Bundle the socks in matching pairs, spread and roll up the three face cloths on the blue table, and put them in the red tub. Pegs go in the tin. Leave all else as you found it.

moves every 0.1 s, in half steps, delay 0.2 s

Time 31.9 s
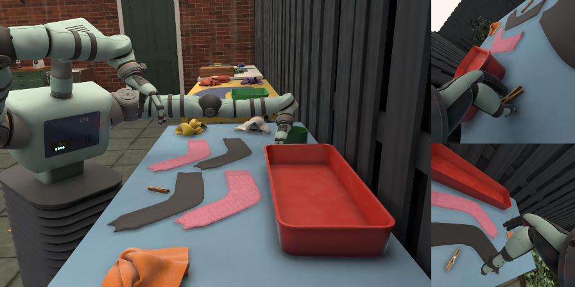C516 R456546476500600500575500434081t513490603i518589604m503590605e383496441 L557601544498600493527507596032t513482604i518439605m504438605e494556569

hold
L493496499
L493496496e501506496
Lt499501500e500508497
hold
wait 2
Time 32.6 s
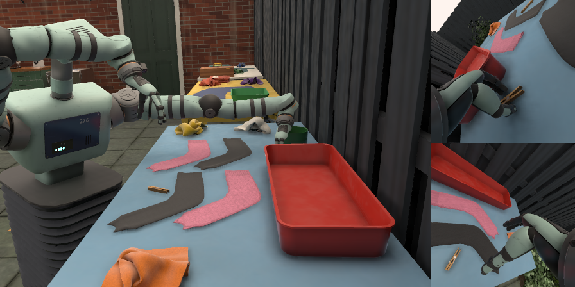C516 R457546476499600500575500434081t513490603i518589604m503590605e383496441 L557601544498600493527507596032t513483604i518439605m504438605e494556568

Lt500495500i500505500m500505500
hold
Lt500495500i500505500
Lt500496500i500505500m500505500
Lt500496500i500505500
Lt500496500i500505500m500505500
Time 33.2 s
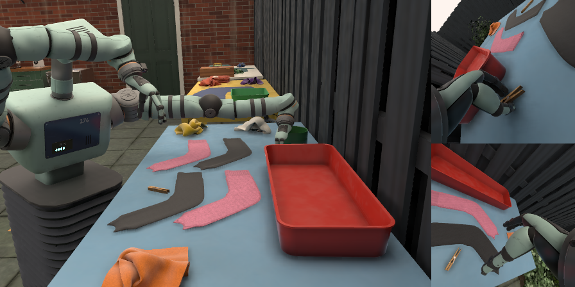C516 R457546476499600500575500434081t513490603i518589604m503590605e383496441 L557601544498600493527507596024t513479604i518443605m504443605e494556568

Lt500496500i500506500m500505500
Lt500495500i500506500m500505500
Lt500495500i500506500m500505500
Lt499500500i500505500m500505500
Lt500496498i500503498m500501499
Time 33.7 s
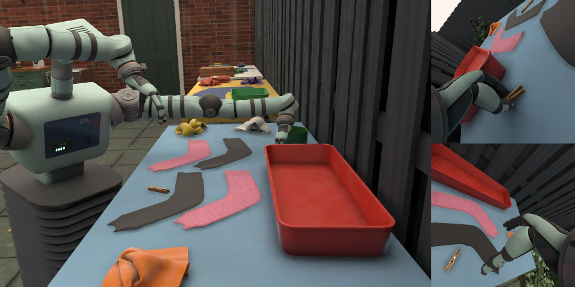C516 R457546476499600500575500434081t513490603i518589604m503590605e383496441 L557601544498600493527507596011t513474605i518451606m504450605e494556568

Lt501490497i500506497m500501498
Lt502484495i499508496m500502498
hold
Lm500504499
hold
